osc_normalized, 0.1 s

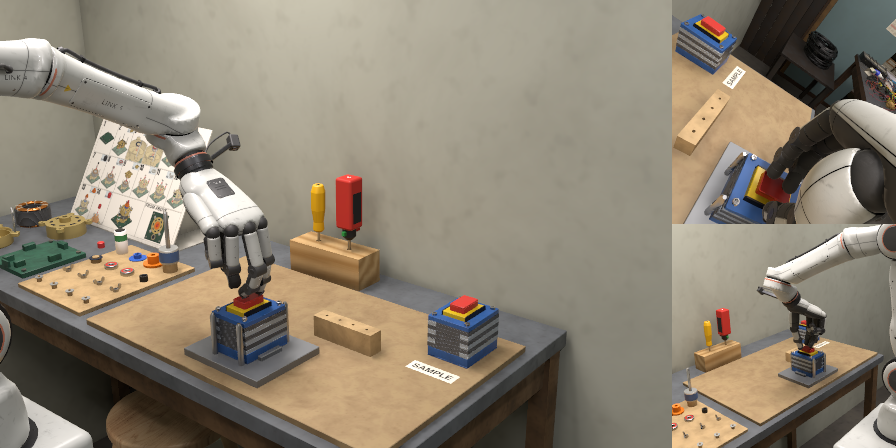R 499 -109 944, 1 0 -100, -13 -99 0, 22, tips 21 47 177, 36 94 180, 9 88 179, -14 57 94, -30 56 85. Base. Camera -407 -1050 1496, 73 59 -33, 62 -78 -2

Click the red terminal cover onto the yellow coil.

[0.032, 0.006, 0.033, -0.008, 0.003, 0.035, 0.69, 0.000, 0.000, 0.000, -0.009, -0.023, -0.008, 0.000, 0.000, 0.000, 0.000, 0.000, 0.000, 0.000, 0.000, 0.000, 0.000, 0.000, 0.000]
